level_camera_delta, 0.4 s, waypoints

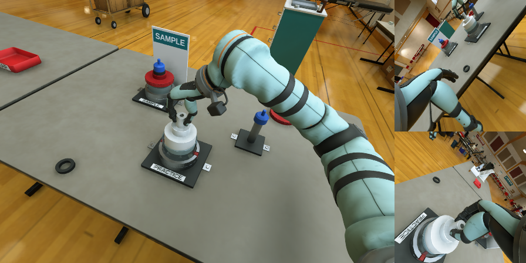R -9 304 335, -1 100 2, -90 -2 45, 16, tips 13 25 104, 17 52 105, 3 55 105. L -418 317 109, -4 100 0, -47 -2 -88, 81, tips 13 17 100, 18 -96 100, 4 -96 102. Base. Head -24 32. Camera 1259, 7 71 70, 99 -10 0

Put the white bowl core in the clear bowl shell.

R500541500500500500485t501519493i500488496m501492497 L500500500500500500500t500500500i500500500m500500500 B500500500 E500500
